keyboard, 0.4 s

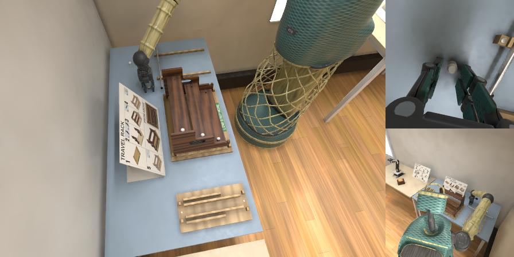R -277 1035 882, 0 100 0, 99 0 17, 36. Base. Camera 1059, 0 87 49, 100 0 0

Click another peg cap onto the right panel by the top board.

> f1 x29
